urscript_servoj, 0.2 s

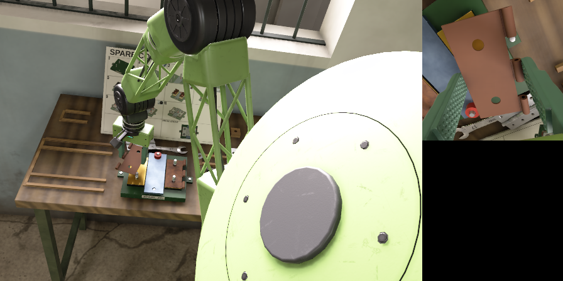R joints 5 21 129 0 30 -132, 616 -51 79, 0 0 -100, 80 60 0, 62. Torso joints 539. Base. Camera -124 412 1003, 50 -54 -68, -62 -77 15
servoj([0.0914, 0.3638, 2.2572, 0.0012, 0.5210, -2.3027])
rq_move(102)
set_torso([0.539])
set_base([0.000, 0.000, 0.0000])

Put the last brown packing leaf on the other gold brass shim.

servoj([0.1037, 0.3579, 2.2773, 0.0027, 0.5070, -2.5360])
rq_move(134)
set_base([0.000, 0.000, 0.0002])
